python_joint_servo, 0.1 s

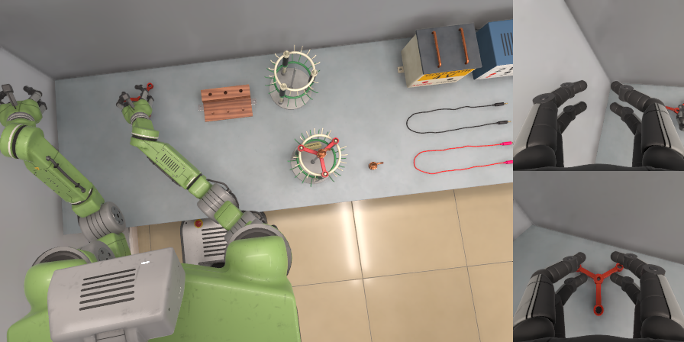R joints -42 13 26 58 -10 -54 134, 633 194 102, 77 29 -57, 35 -94 0, 36, tips 18 -26 147, 18 26 147, -18 26 146, -18 -26 147. L joints 20 -18 84 77 26 -111 105, 561 417 388, 67 42 -61, 22 -90 -38, 34, tips 18 25 147, 18 -25 147, -18 -26 146, -18 27 146. Torso joints 730. Base. Camera 176 -218 1345, 11 1 -99, -12 -99 -2
right.servo_j([-0.728, 0.230, 0.451, 1.015, -0.172, -0.948, 2.337])
right.gripper.move(0.036)
right.move_thumb(0.018, -0.026, 0.147)
right.move_index(0.018, 0.026, 0.147)
right.move_middle(-0.018, 0.026, 0.146)
right.move_ring(-0.018, -0.026, 0.147)
left.servo_j([0.344, -0.309, 1.458, 1.347, 0.456, -1.939, 1.829])
left.gripper.move(0.034)
left.move_thumb(0.018, 0.025, 0.147)
left.move_index(0.018, -0.025, 0.147)
left.move_middle(-0.018, -0.026, 0.146)
left.move_ring(-0.018, 0.027, 0.146)
torso.move(0.730)
base.move(0.000, 0.000, 0.000)

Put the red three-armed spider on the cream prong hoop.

right.servo_j([-0.728, 0.250, 0.403, 0.976, -0.225, -0.873, 2.365])
left.servo_j([0.343, -0.310, 1.459, 1.348, 0.456, -1.939, 1.829])
